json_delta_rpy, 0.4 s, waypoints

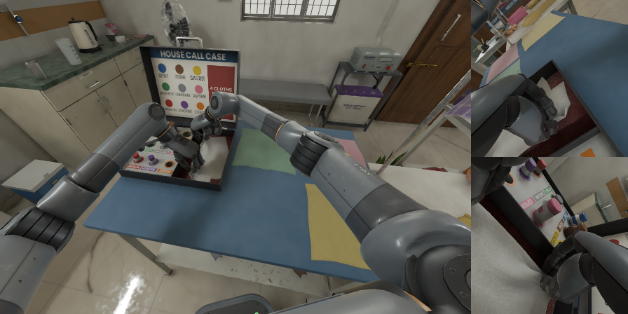R 735 2 35, 25 -10 -96, 35 94 -1, 6, tips 17 38 122, 25 60 124, 6 60 124, -13 42 60. L 570 62 35, -1 0 -100, 36 93 0, 6, tips 17 -38 122, 25 -60 124, 6 -60 124, -13 -42 60. Base. Head -11 46. Camera 129 -16 521, 68 -14 -72, -20 -98 0

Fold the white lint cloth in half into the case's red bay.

{"right": {"grip": 0.33, "thumb": {"thumb_x": -0.6, "thumb_y": -14.4, "thumb_z": 2.2}, "index": {"index_x": 0.7, "index_y": 9.6, "index_z": 0.7}, "middle": {"middle_x": 0.0, "middle_y": 14.0, "middle_z": 1.0}, "ring": {"ring_x": -0.1, "ring_y": -0.9, "ring_z": 6.3}}, "left": {"grip": 0.33, "thumb": {"thumb_x": -0.5, "thumb_y": 14.5, "thumb_z": 1.2}, "index": {"index_x": 0.8, "index_y": -10.2, "index_z": 0.6}, "middle": {"middle_x": 0.0, "middle_y": -9.9, "middle_z": 0.7}, "ring": {"ring_x": 0.0, "ring_y": 1.3, "ring_z": 6.9}}}
